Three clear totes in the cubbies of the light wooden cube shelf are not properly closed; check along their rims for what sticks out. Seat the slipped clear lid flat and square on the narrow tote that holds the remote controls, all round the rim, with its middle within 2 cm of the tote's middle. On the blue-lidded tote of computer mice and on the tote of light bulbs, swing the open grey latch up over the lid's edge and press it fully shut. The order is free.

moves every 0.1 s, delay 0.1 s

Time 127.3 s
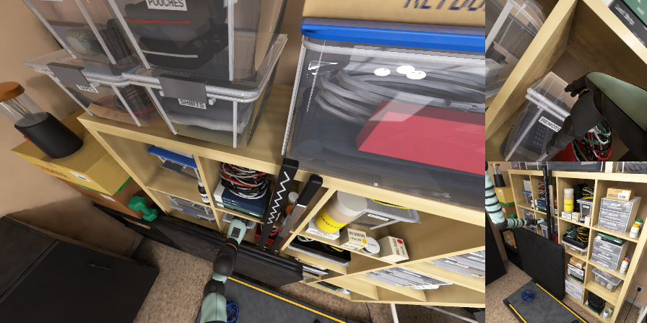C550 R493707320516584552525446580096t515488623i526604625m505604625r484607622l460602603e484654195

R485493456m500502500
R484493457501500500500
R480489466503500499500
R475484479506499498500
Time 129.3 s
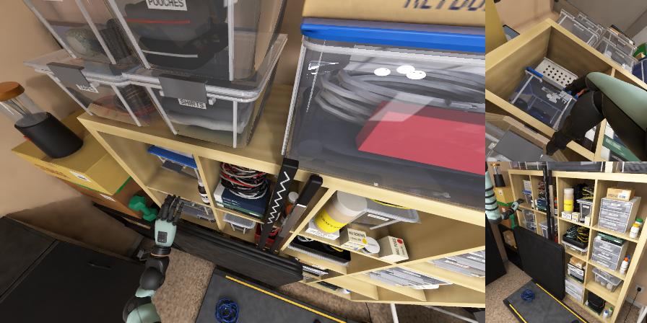C550 R429658319515529595505404528096t515488623i526605625m505606625r484607622l460602603e463650202

hold
hold
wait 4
R501500500
hold
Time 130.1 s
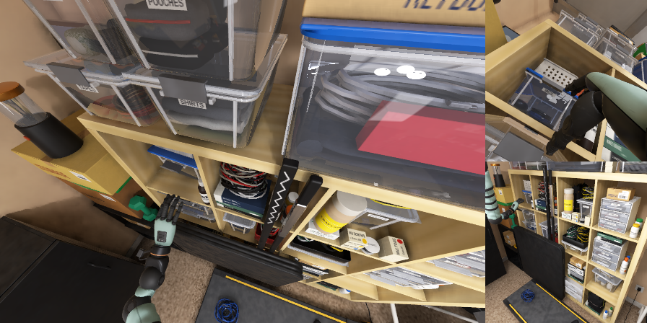C550 R429657319515529595505404528096t515488623i526605625m505606625r484607622l460602603e463650202

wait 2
Rt505503501i500503499
Rt534524502i501508497m500508499r500503499
Rt557554489i502522488m500522495r499512496l499504497
Rt553580469i503530479m500535486r498525488l498508495
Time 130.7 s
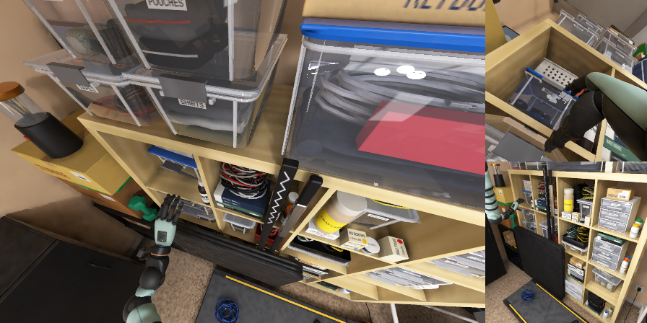C550 R429657319515529595505404528096t525493625i526608623m505608625r484607622l460602603e463650202

Rt516589454i503528478m500532484r497528484l497515488
Rt487566461i502518483r498520486l496517485
Rm500510491r499510491l497511489
Rt486511496i500503496m500503496
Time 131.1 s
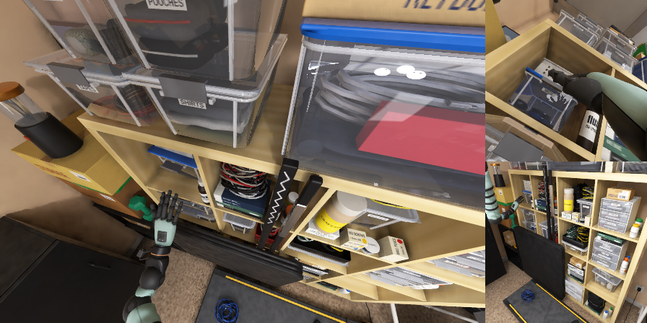C550 R429657319515529595505404528032t567596578i530638603m505647609r481638605l457617592e463650202

Rt494498506i500498502m500476514r501492506l500500499
Rt492489514i498485512m500420514r505452519l505478513
Rt484483516i498481514m500395475r508408498l513437507
Rt476482512i498478513m500421446r507410452l516421474
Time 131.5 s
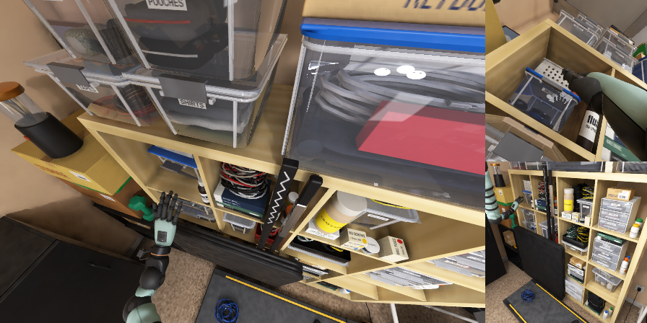C550 R429657319515529595505404528014t557597583i529633608m505618623r482625613l458613595e463650202

Rt482486508i499487506m500468449r503448438l511445451
Rt491494501i499495501l503480459
Rt497497502i500496501m500500493
Rt498499501i500503498m500501495l500500495
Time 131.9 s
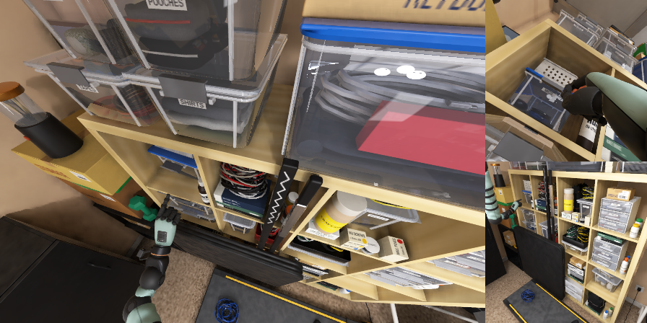C550 R429657319515529595505404528000t535579595i526608624m505539570r489537562l473536560e463650202

R499500504m500501496r500500499l500501497
R499500510t499500499i501506497
R498498520i501505497m500500499
R497497530i500504497
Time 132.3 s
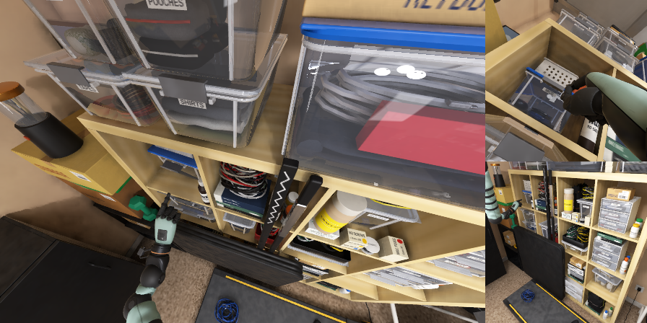C550 R429658321515529595505404528000t533578596i526606624m505540565r489537559l473536555e462649204

R496497538t500500499i500504497
R496497542i500504497
R496495538i500504497
R496491531i500504497
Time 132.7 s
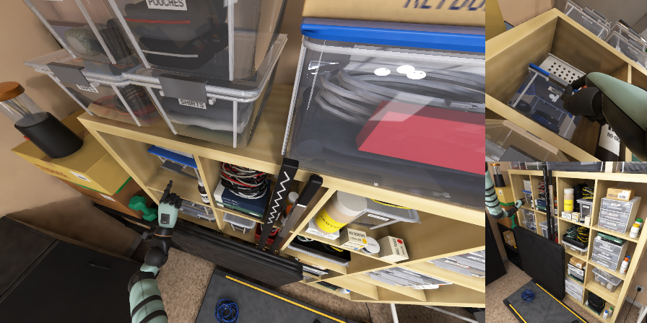C550 R428656337515528595505404528000t533578594i526606624m505540564r489537559l473536555e455643217

R498489520i500504497
R499485511i500504497
R500483504i500504497
R500481502i501505497
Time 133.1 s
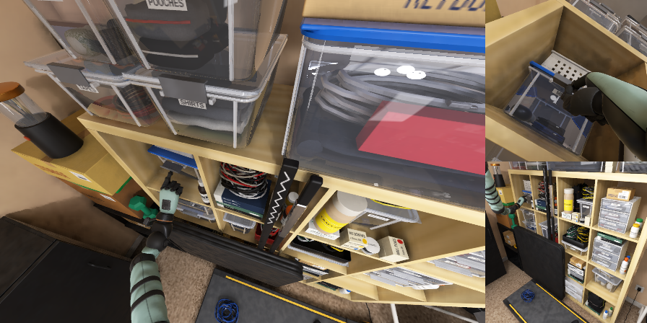C550 R427651346515529595505404528000t533578594i526605624m505540564r489537559l473536555e452638225

R501483503i501507496
R502486505i501509494
R503490507i501509494
R504495508i501507494
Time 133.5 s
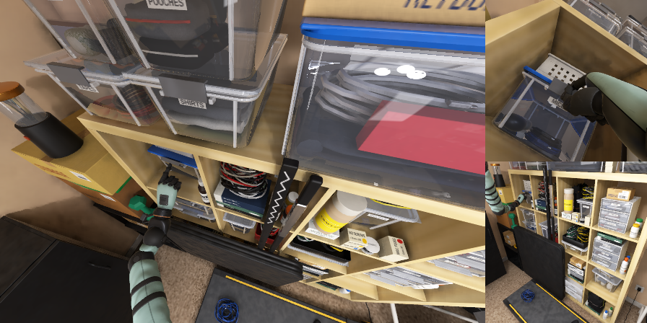C550 R427644348515529595505404528000t533578594i526606624m505540564r489537559l473536555e454639223

R503498508i501505496
R502500506
R501500503i500497502
Ri500498502
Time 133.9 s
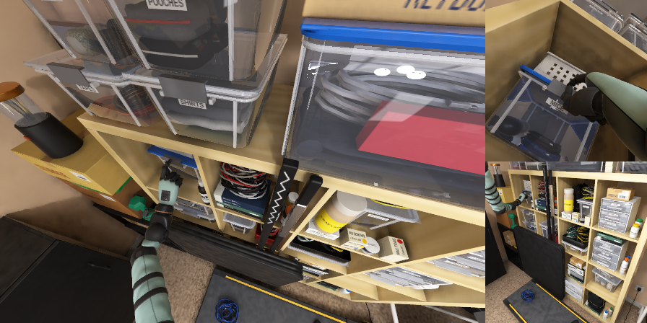C550 R428643351515529595505404528000t533578594i527613618m505540564r489537559l473536555e454638225

hold
Ri500498501
Ri500498502
R500501498
R498501494i500497502
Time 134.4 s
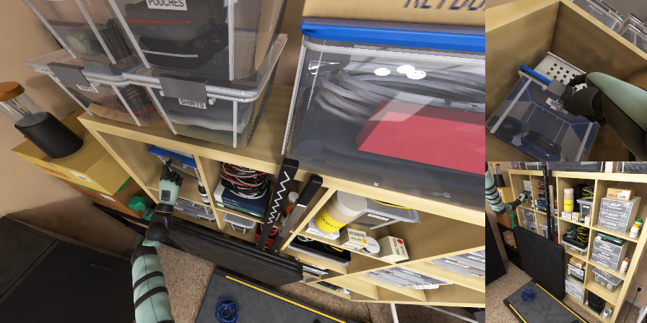C550 R428643351515528595505404528000t533578594i527612620m505540564r489537559l473536555e454638226

R495501487i500496502
R491501478i500499500
R490504468i500501500
R490505460
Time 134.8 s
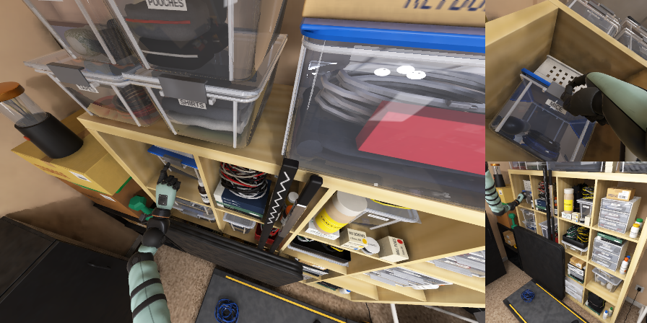C550 R426643345515529595505404528000t533578594i526609622m505540564r489537559l473536555e455641221

R493508455
R497510453500501501500
R506514457501502505500
R517519465501502509500
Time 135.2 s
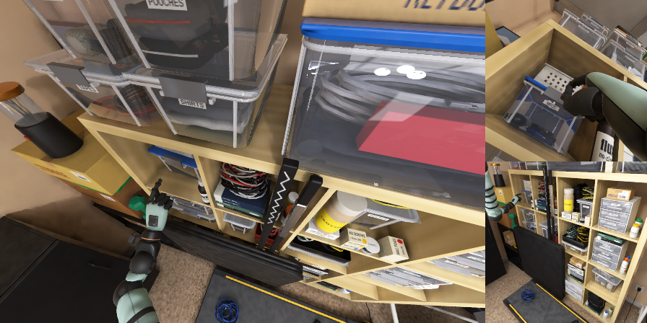C550 R423647326515529594506404529000t533578594i526610622m505540564r489537559l473536555e459647207

R529524472501502513500
R537527477501503516500
R540528479501503518500
R541528480500503518500
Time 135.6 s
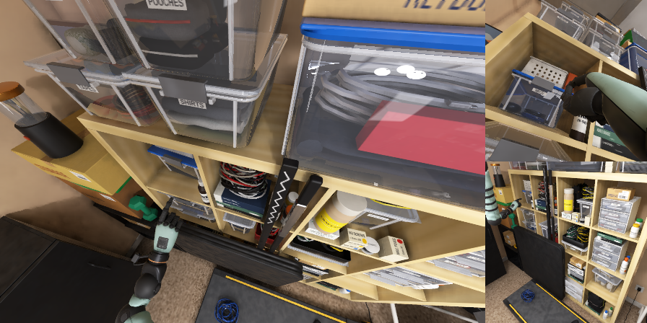C550 R437658311512531594528408527000t533578594i526610622m505540564r489537559l473536555e468652197

R542529479500504518500
R541528480501504518500
R540529480500504517500
R541529479500504517500
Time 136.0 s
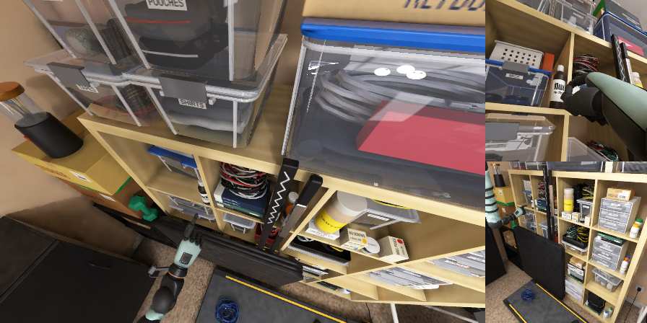C550 R453669303508533594551417524000t533578594i526610622m505540564r489537559l473536555e473653192

R541529479501503518500
R541529480500503518500
R541528480500504518500
R541528479500504518500
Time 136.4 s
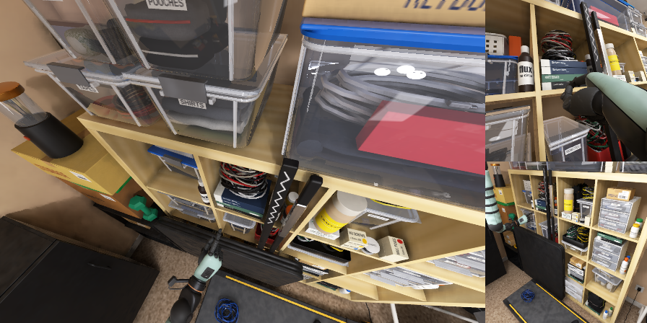C550 R471682294503534594572434521000t533578594i526610622m505540564r489537559l473536555e482655186

R541528479500503517500
R541529479501503517500
R540529480501503518500
R540529479500503518500
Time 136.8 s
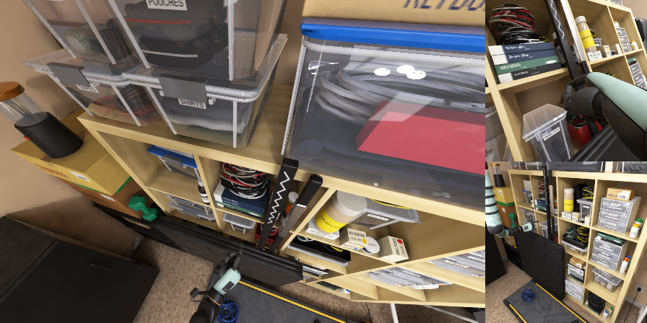C550 R489695285498533595588456517000t533578594i526610622m505540564r489537559l473536555e490654178

R540528479500503517500
R539527481500503517500
R535524483500503515500
R527519485500502511500
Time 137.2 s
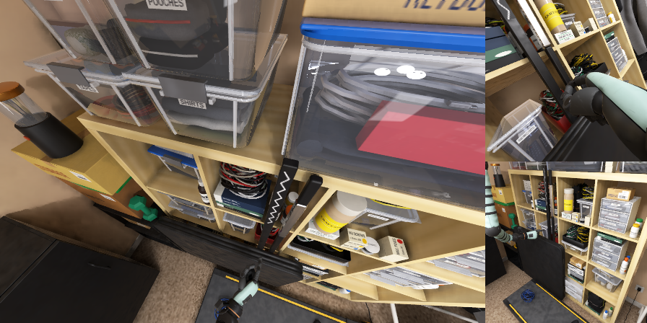C550 R507708276494531595597481513000t533578594i526610622m505540564r489537559l473536555e493653167

R521515489500502509500
R519514490499502509500
R518513491499501508500
R516511491500501507500
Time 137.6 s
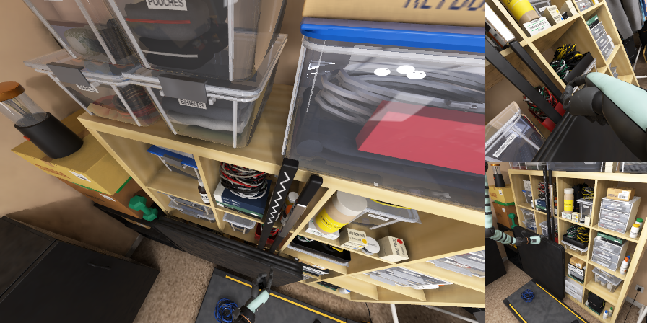C550 R517715270492530595600497509000t533578594i526610622m505540564r489537559l473536555e488652160

R511507494500501505500
hold
hold
hold
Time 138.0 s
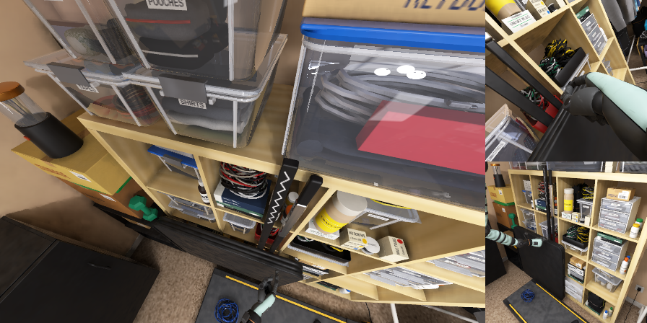C550 R522719268491529595600505508000t533578594i526610622m505540564r489537559l473536555e481652159

hold
B500497500
B501492500
B502484500
B502476500
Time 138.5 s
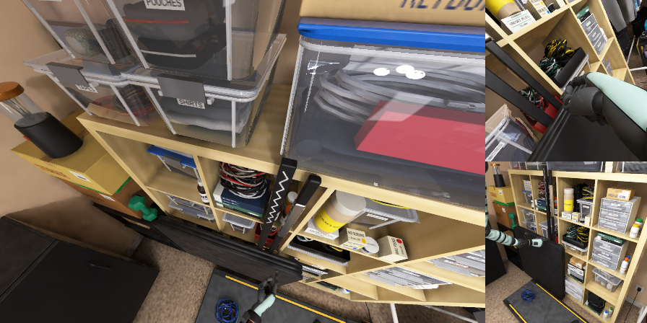C550 R522719268491529595600505508000t533578594i526610622m505540564r489537559l473536555e482652159

B503469500
B504463500
B505456500
B505450500
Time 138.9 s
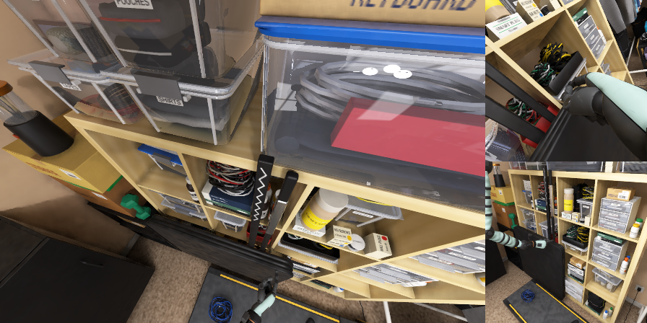C550 R522719268491529595600505508000t533578594i526610622m505540564r489537559l473536555e482652159

B506445500
B507440500
B507437501
B507434501
